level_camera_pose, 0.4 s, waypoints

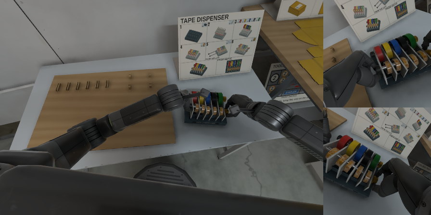R 288 558 303, -13 99 5, 7 -4 100, 10, tips 16 29 124, 15 63 125, 7 45 63, -10 43 56, -22 42 51. L 117 559 318, 36 92 -16, -7 -15 -99, 0, tips 15 -42 121, 17 -50 122, 7 -45 63, -10 -43 56, -22 -41 51. Base. Head 7 58. Camera 622, -1 87 50, 100 1 0
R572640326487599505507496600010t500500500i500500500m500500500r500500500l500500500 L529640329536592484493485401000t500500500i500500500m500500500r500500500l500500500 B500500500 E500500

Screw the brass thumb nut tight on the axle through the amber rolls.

R572639325487599505507496600000t503530488i505473488m500499501 Lt501491497i502511496m500500499r500499499l500499499 E499500
